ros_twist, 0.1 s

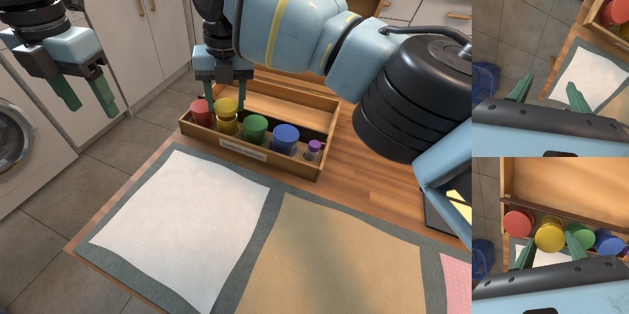R 641 23 106, 0 0 -100, 3 -100 0, 56. L 545 249 173, 0 0 -100, -26 -97 0, 66. Base. Head 0 50. Camera 234 0 407, 64 0 -77, 0 -100 0

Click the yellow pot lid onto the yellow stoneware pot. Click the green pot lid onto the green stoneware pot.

right_twist: {linear: {x: -0.001, y: -0.002, z: -0.038}, angular: {x: 0.00, y: 0.00, z: 0.00}}
right_gripper: {position: 0.046}
left_twist: {linear: {x: 0.000, y: 0.000, z: 0.000}, angular: {x: 0.00, y: 0.00, z: 0.00}}
left_gripper: {position: 0.066}
cmd_vel: {linear: {x: 0.000, y: 0.000}, angular: {z: 0.00}}
head: {pan: 0.00, tilt: 0.00}
